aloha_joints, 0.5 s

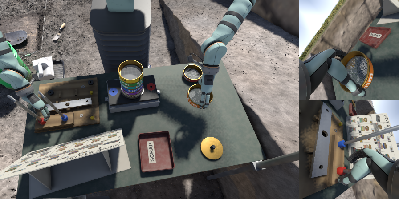R joints 78 65 -117 80 50 4 17, 557 -354 796, 28 -22 -93, 60 80 0, 55, tips 13 6 104, 17 74 105, 4 73 105. L joints 76 81 -92 104 64 -42 73, 532 349 907, 0 1 -100, -100 3 0, 81, tips 12 19 99, 18 -94 101, 4 -94 103. Torso joints 269. Base. Camera 900 89 1587, -46 6 -89, 4 100 4
[1.322, 1.419, -1.611, 1.807, 1.113, -0.737, 1.269, 1.00, 0.012, 0.019, 0.099, 0.018, -0.094, 0.101, 0.004, -0.094, 0.103, 1.365, 1.141, -2.050, 1.399, 0.868, 0.067, 0.301, 0.69, 0.013, 0.006, 0.104, 0.017, 0.074, 0.105, 0.004, 0.073, 0.105, 0.269, 0.000, 0.000, 0.000]

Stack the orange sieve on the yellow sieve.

[1.435, 1.362, -1.542, 2.096, 1.168, -1.118, 1.634, 1.00, 0.011, 0.011, 0.102, 0.018, -0.082, 0.105, 0.004, -0.085, 0.104, 1.365, 1.141, -2.050, 1.399, 0.868, 0.067, 0.301, 0.68, 0.013, 0.005, 0.104, 0.017, 0.074, 0.105, 0.004, 0.073, 0.105, 0.269, 0.000, 0.000, 0.000]
